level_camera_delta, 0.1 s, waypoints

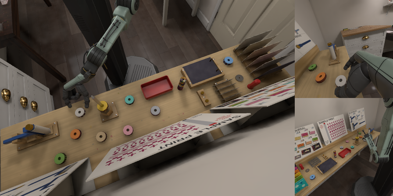R -375 677 230, -3 70 -71, -100 0 4, 44, tips 19 13 149, 19 99 150, 8 53 90, -14 48 80. Base. Camera 740, -4 93 36, 100 4 0

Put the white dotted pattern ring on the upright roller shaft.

R494515494499513500501t500501500i500499500m500500500r500500500 B500500500
